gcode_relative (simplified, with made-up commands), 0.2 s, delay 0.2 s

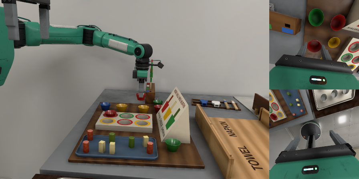R 444 -169 366, 0 0 -100, 0 -100 0, 110. L 632 416 81, 0 -1 -100, 18 -98 0, 49. Base. Camera 787 -683 386, -16 95 -25, 98 18 4

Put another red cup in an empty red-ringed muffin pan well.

T1 G91 G1 X0.2 Y-0.3 Z-0.1
T2 G91 G1 X-2.7 Y-42.5 Z0.0 A0.0 B0.0 C0.0 S46.8
